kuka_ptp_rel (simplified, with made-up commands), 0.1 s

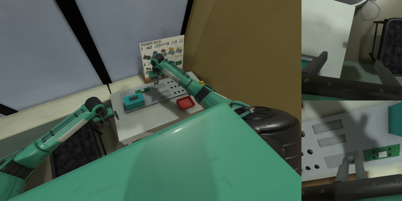R joints 39 33 -35 86 46 -103 31, 632 -307 881, 0 0 -100, 7 100 0, 15. L joints 43 34 -68 110 52 -96 67, 473 123 845, 0 0 -100, 0 100 0, 110. Torso joints 716. Base. Camera 120 -30 1494, 50 -23 -83, -41 -91 0

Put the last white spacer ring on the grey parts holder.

R: PTP_REL {A1 1.26, A2 -3.02, A3 -1.42, A4 -2.29, A5 -1.32, A6 0.26, A7 0.86}
R: GRIP(0.0)
